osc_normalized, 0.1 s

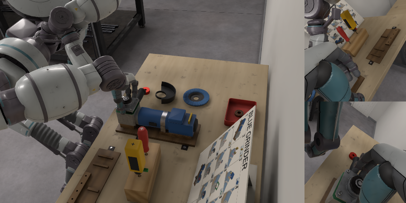R 549 -198 121, 0 2 -100, 8 100 2, 67, tips 21 14 153, 34 101 155, 10 102 154. L 396 -197 183, 2 -1 -100, -82 58 -2, 40, tips 22 -28 153, 34 -88 155, 9 -89 154. Base. Camera 909 -952 817, -25 72 -65, 96 25 -9

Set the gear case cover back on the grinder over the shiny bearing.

[-0.006, 0.000, 0.002, 0.000, 0.000, 0.000, 0.13, 0.007, -0.001, 0.000, 0.000, 0.000, 0.000, 0.000, 0.000, 0.000, 0.000, 0.000, 0.000, 0.000, 0.000, 0.000, 0.33, 0.000, 0.000, 0.000, 0.000, 0.000, 0.000, 0.000, 0.000, 0.000, 0.000, 0.000, 0.000]
